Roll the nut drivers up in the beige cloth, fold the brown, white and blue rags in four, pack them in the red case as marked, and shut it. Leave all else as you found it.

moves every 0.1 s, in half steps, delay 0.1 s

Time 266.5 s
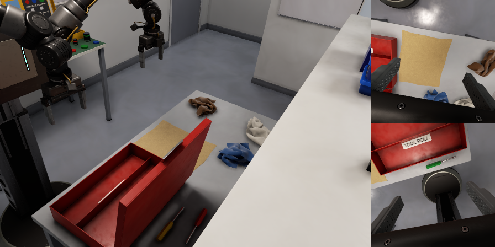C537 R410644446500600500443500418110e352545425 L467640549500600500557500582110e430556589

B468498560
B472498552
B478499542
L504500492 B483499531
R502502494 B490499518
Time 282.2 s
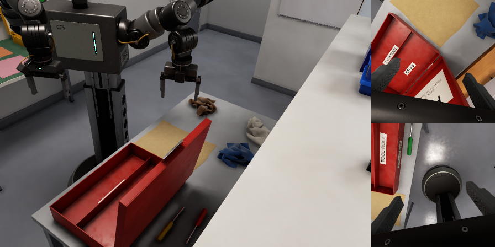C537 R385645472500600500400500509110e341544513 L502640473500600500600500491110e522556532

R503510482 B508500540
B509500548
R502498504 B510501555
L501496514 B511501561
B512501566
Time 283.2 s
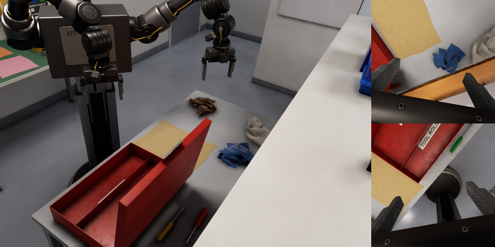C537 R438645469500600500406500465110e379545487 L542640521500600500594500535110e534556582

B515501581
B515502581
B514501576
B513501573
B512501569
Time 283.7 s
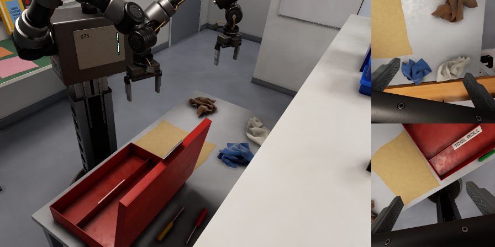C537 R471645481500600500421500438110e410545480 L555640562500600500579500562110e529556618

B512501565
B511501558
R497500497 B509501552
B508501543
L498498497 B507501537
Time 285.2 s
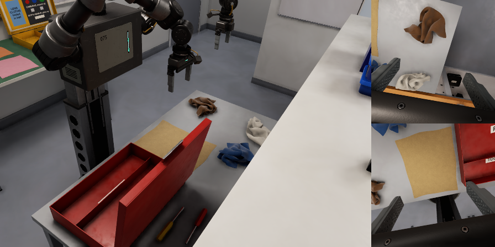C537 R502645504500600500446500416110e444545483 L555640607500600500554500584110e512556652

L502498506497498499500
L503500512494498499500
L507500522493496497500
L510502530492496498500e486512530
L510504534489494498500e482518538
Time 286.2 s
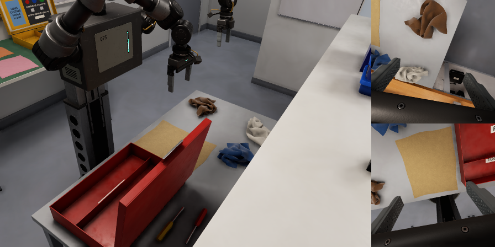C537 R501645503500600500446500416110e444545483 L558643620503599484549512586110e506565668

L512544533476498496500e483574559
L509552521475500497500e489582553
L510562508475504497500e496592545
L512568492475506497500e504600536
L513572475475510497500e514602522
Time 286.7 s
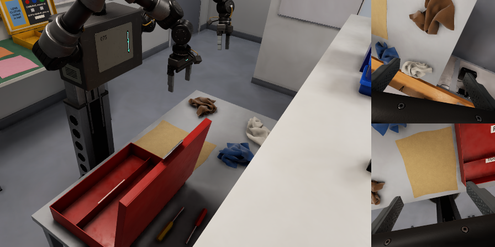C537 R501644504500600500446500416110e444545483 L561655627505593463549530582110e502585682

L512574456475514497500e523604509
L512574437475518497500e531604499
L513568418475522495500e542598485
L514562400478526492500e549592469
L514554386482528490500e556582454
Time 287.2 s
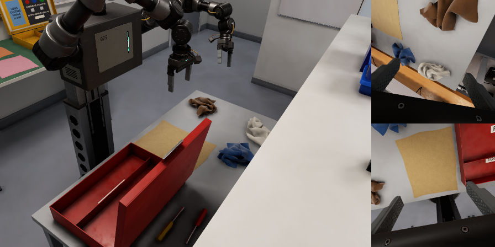C537 R502644504500600500446500416110e444545483 L565673615501582443560546566110e509611684

L511544374484532489500e564570440
L513530368486534485500e567550431
L509518366489536483500e566538422
L505508364493538481500e570520412
L503500367495540477500e567504409
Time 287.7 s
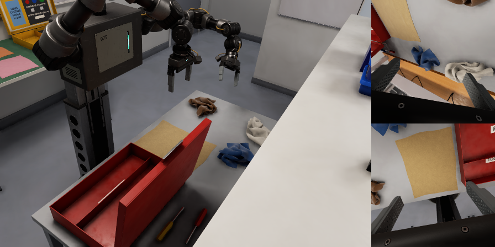C537 R502645504500600500446500416110e444545483 L568684583490574433580546539110e525628668

L502490375498540475500e561492406
L501486383502540473500e557478404
L499486396507542470500e551464403
L499488413510542467500e545458407
L499488425512546464500e534450409
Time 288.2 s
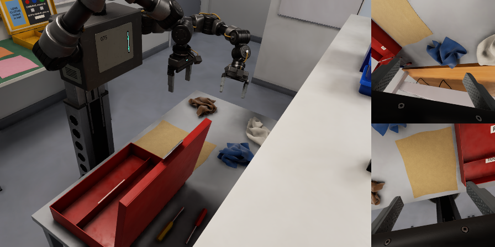C537 R502645503500600500446500416110e444545483 L568682552483576438596526506110e540624643

L501488440517544463500e529448412
L507486452519542464500e522442417
L511484465519538466500e514442429
L513480472518534469500e508442438
L515478479516530473500e503448446
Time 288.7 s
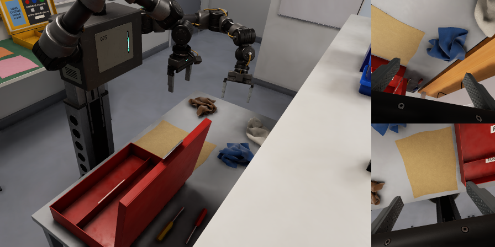C537 R502645503500600500446500416110e444545483 L569679537488588455595498470110e547611622

L515480486514526477500e500458452
L514482489513520480500e498464463
L512484492511516484500e497470473
L508488495507510488500e497476481
L503492498503504493500e499490491
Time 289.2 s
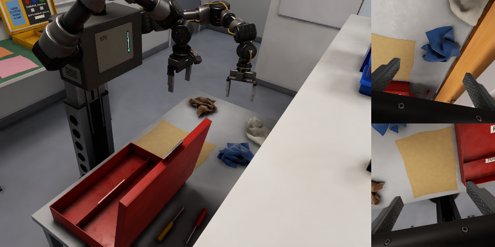C537 R502645504500600500446500416110e444545483 L573674533498595468585484449110e547600610

Le499494498
hold
L500500500
hold
L500500500
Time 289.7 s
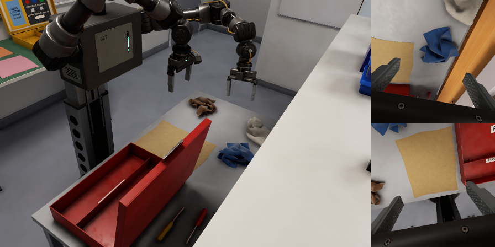C537 R502645504500600500446500416110e444545483 L574673533500595469583483447110e547598609

R499494498 L500496500
R500482500e500484500 L500484500e501486497
R500466500e500466500 L500466500e501468497
R498452501e500454500 L500450500e501454497
R497444499e496450500 L498442501e499450498
R498448501e497452502 L497446499e499452498
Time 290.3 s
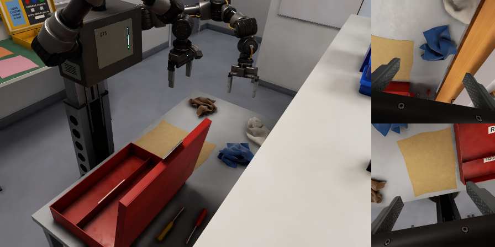C537 R502638503500600500446500416110e444539483 L574667533500595469583483447110e547593609

R500452500e498454501 L499452498e499454498
R500460500e503458501 L500460500e501458497
R502458499e500456500 L500458500e499456498
R499458498e500456500 L500458500e500456500
R497458499e502458499 L500458500e502458499
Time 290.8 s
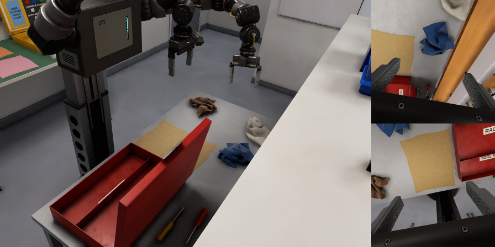C537 R502626503500600500446500416110e443527483 L574655533500595469583483447110e547581609

R498466501e506462498 L498466501e502464499
R500482500e506476498 Le502478499
L500496500
hold
hold
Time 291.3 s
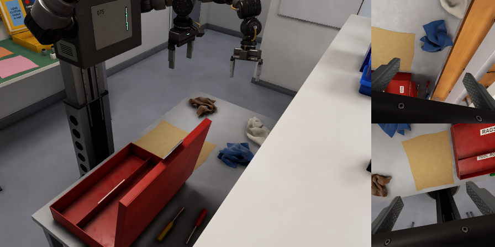C537 R501620503500600500446500416110e444520483 L573648533500595469583483447110e547574609

hold
hold
R488508489500512500496
R479522475499524498491
R470532465501530497500
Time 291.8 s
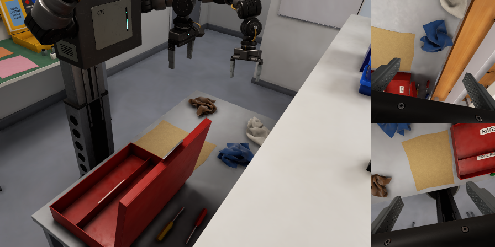C537 R501620503500600500443500418110e444520482 L574648533500595469583483447110e547574609

R464536459501532497493
R457542456499532498500
R452546452499530498496e497522433
R449550450500530500500e496536412
R448552448502530499495e494542409
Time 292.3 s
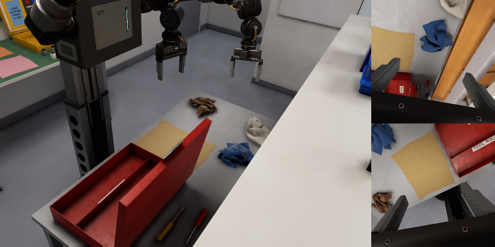C537 R492630493502600499423501436092e443523469 L574648533500595469583483447110e547574609

R444558446499530498500e491548413
R440558444499530498496e488550415
R437560443499530498500e485558414
R435560444499530498495e481564412
R436562446499530498500e478576410
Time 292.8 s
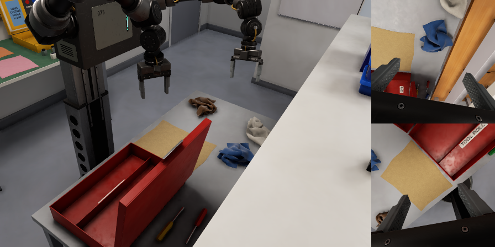C537 R477645479503600499409502459083e440535446 L574648533500595469583483447110e547574609

R436562446499530498496e473576417
R436564446499530498500e467578424
R437562450499530498496e464572433
R437560455500530500500e459574436
R440558458500530500497e454576439
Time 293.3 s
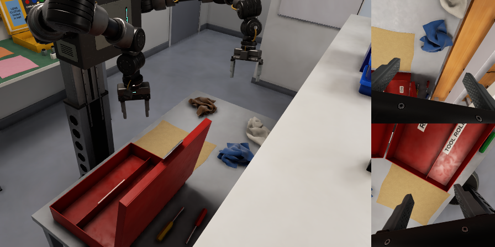C537 R461661465504600498401504484070e432555425 L574648533500595469583483447110e547574609

R441558460499526498500e450574444
R437558462500522496497e440580448
R431562463500522496500e433582451
R425566465500520496497e424584456
R422568467498520497500e413586461
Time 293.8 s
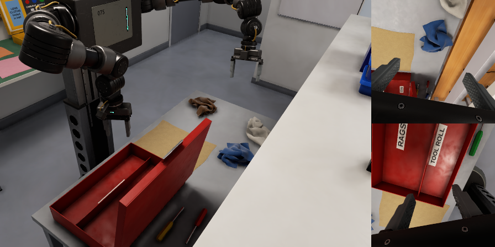C537 R445676455506600497400506507064e418575411 L574648533500595469583483447110e547574609

R418570469501520497497e393592464
R417570470501520497500e385584477 L500498500
R417570470500520496497e379570485
R419568474498520497500e374570493
R420564475500520496497
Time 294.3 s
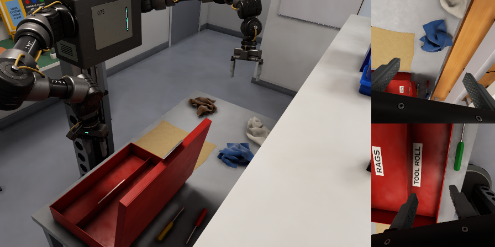C537 R425694447508600496403509524055e391596403 L574648533500595469583483447110e547574609

R427558478500520496500
R430554481500520496497
R440548484500520496500
R448542486500520496497
R457532489500520496500
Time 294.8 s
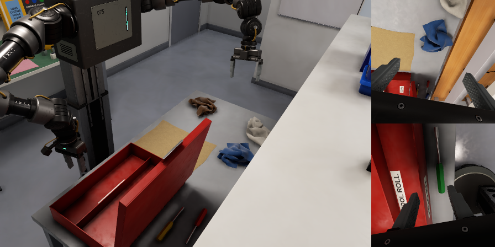C537 R406709442510599493410512541049e363606406 L574648533500595469583483447110e547574609

R470522493501520497500
R483512496
hold
hold
hold
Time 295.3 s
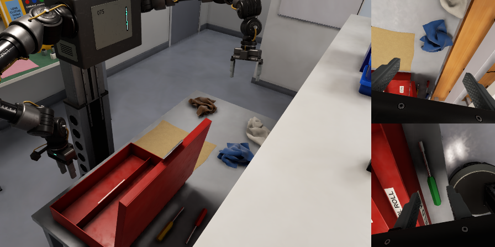C537 R399714440511599492416514552046e355606408 L574648533500595469583483447110e547574609

hold
R508520505501500502495
R514538507502498503491
R518550505503498505500
R517550504505498504500
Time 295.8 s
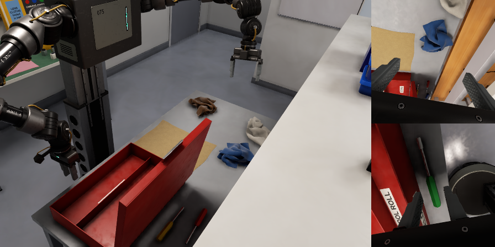C537 R401719441510599493415512551037e359609408 L573648533500595469583483447110e547574609

R514546503
R508540502501498502500
R504534500e526520500
R502532499
R503528501
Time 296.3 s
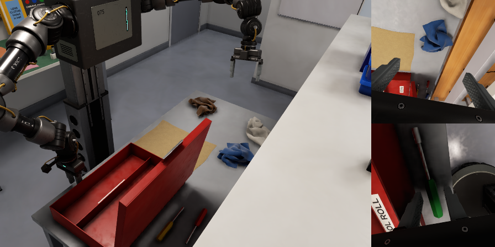C537 R404730441508600495414509551037e367616408 L574648533500595469583483447110e547574609

R502524499
R502518499
R502512499
hold
hold
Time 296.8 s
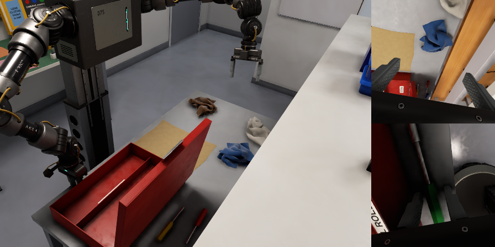C537 R404735441508600495414509551037e370620408 L574648533500595469583483447110e547574609

hold
R500500500500502500463
hold
R498500501500500500500
hold
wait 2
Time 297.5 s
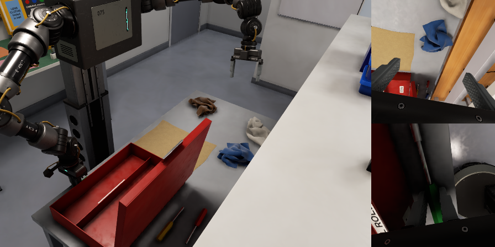C537 R404735441508600495414509551021e370620408 L574648533500595469583483447110e547574609

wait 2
R501470502500504500500
R502438506501506502500
R505414511501508502500
R504408514501508502500
R507416515501508502500
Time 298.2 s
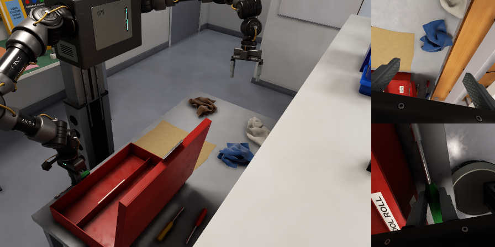C537 R405725442507600495416508554021e367614407 L574648533500595469583483447110e547574609

R507432515502510503500e518466491
R513454516502522503500
R514470517501532502500
R516482518503538501500
R519484519503538501500
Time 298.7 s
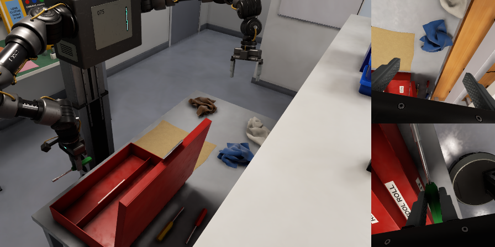C537 R407709446505600496426507567021e371607405 L574648533500595469583483447110e547574609

R522484519501540502500
R524486523501540502500
R528488525503540501500
R531488525502538499500e573496503
R532488524500538500500
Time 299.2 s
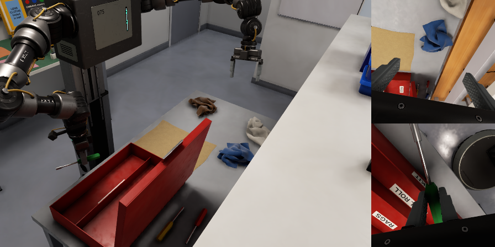C537 R413706451503600496453505588021e385608404 L574648533500595469583483447110e547574609

R533488526501538502500
R535490528503540501500
R536490527503540501500
R537492528503540501500
R537492528503540501500
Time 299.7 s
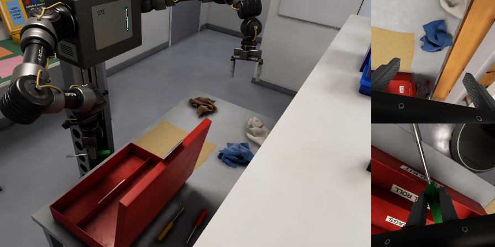C537 R421703458502600497486503599021e404607407 L574648533500595469583483447110e547574609

R538494530503540501500
R540494529500540500500
R538494530500538500500
R538494530503538501500
R538496530503540501500e554490525
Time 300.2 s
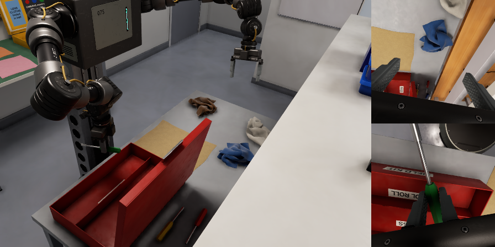C537 R431702465501600498521502598021e421606412 L574648533500595469583483447110e547574609

R538498530503540501500
R537498531503540501500
R534498530502538499500
R534498530500538500500
R534500530500540500500
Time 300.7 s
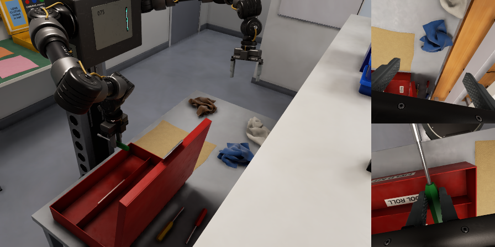C537 R441701473500600500553500585021e433605418 L574648533500595469583483447110e547574609

R535502532500540500500
R535502532500540500500
R538502533500540500500
R539504534500540500500
R537506536500540500500
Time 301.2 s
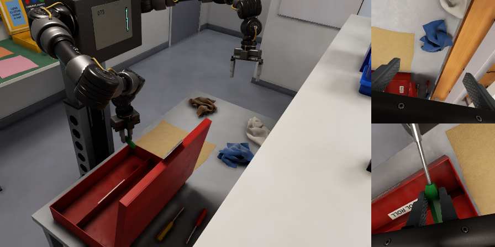C537 R449701480500600500577500564021e444606426 L574648533500595469583483447110e547574609

R537506536500540500500e537502536
R537506536501540497500
R540506536501540497500
R538506537500540500500
R537508536500540500500
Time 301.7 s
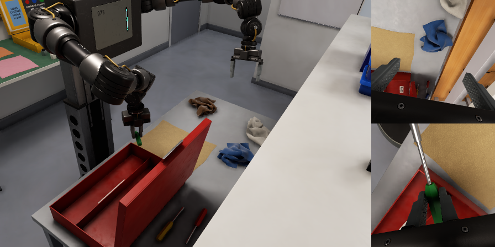C537 R460703490500600500596500529021e452608436 L574648533500595469583483447110e547574609

R536510534500540500500
R536510534500540500500
R533510533500540500500
R531512533500540500500
R531512533500540500500
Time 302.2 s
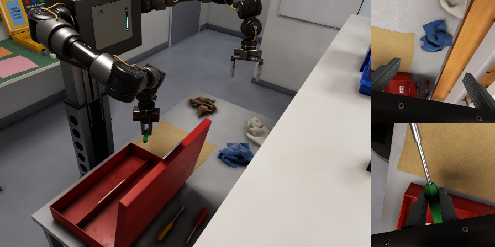C537 R468705498500600500600500497021e459611445 L574648533500595469583483447110e547574609

R529514531499540498500
R527514528499540498500
R525516527502538499500
R523520525502528499500e511512528
R521528525500516500500e512516533
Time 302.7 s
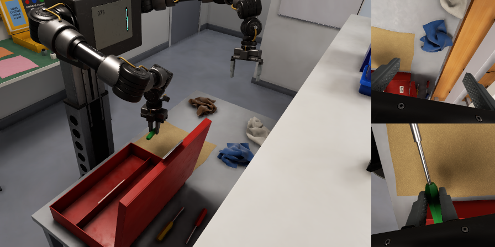C537 R477709506500600500592500460021e462616453 L574648533500595469583483447110e547574609

R521536525500510500500
R522546526500510500500
R520552523499510498500
R517554520499510498500
R513550516501508497500
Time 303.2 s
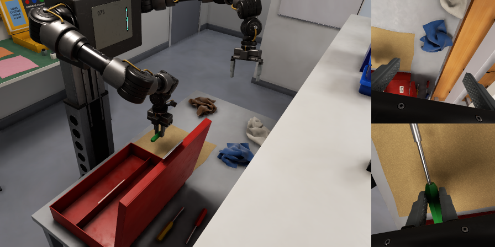C537 R482720513500600500586500449021e464623461 L574648533500595469583483447110e547574609

R507544510502508499500
R503540505500506500500
R501538502
R500530500
R499522498
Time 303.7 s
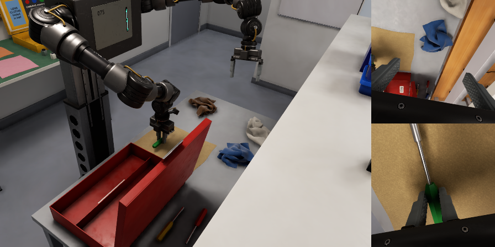C537 R484731515500600500583500444021e462632467 L574648533500595469583483447110e547574609

R500512500
hold
hold
hold
R499500498500500500511
hold
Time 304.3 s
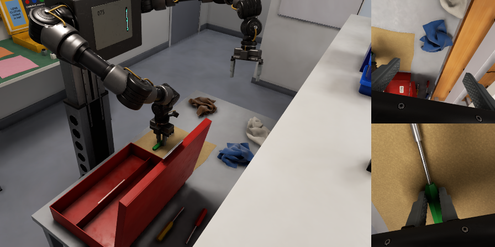C537 R484735515500600500583500444021e462634468 L574648533500595469583483447110e547574609

hold
hold
hold
hold
R500476500
R497452499e512466485
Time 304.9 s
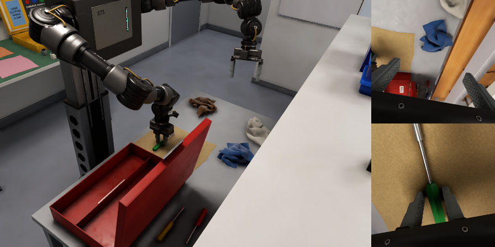C537 R484734515500600500583500444032e462634467 L574648533500595469583483447110e547574609

R498430497
R497420495
R497414495
R495414496e518432484
R495418489503500498500e515420476
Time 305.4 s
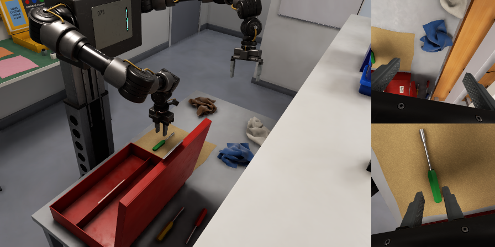C537 R483715514501600500583500444032e465623462 L574648533500595469583483447110e547574609

R495420484507500496500e504424462
R494420475508500495500
R494416466508500495500
R495416456507500493500
R494414449507500493500
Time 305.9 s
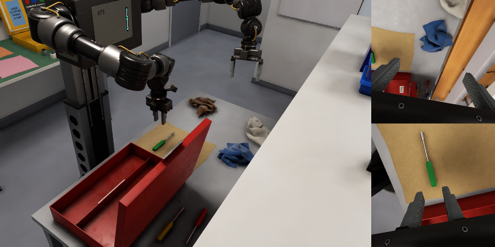C537 R482696509505600505583499444032e464605451 L574648533500595469583483447110e547574609

R494414442509500492500
R494414435510500493500
R494416428508500495500
R493416423508500495500e425436427
R494420421507500493500e416438428
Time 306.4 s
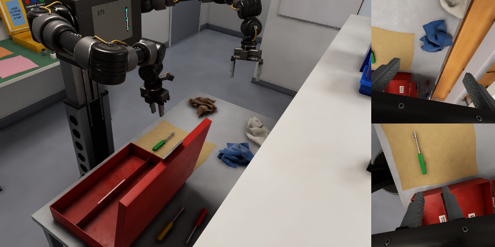C537 R481674494512599512583497444032e451590432 L574648533500595469583483447110e547574609

R495422418507500493500
R495428418507500493500
R496430417509500492500
R498438416510500493500
R501444416508500495500
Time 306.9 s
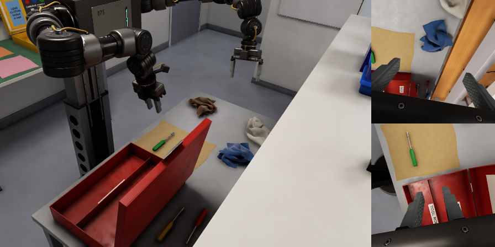C537 R479653471519596520582496444032e427577415 L574648533500595469583483447110e547574609

R502452418507500493500
R503456420507500493500
R505462419511500491500
R507466415512498490500
R508470405512498490500e444498486
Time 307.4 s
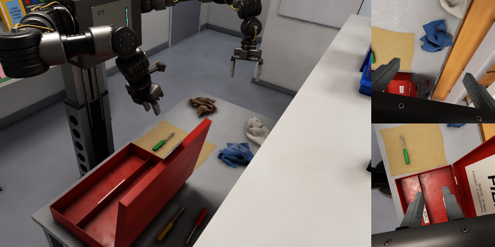C537 R480642450525593528582495444032e407575407 L574648533500595469583483447110e547574609

R509470396515498490500e457494492
R513470391515498490500
R515472390514496489500
R518476391512496490500
R521478396512498490500
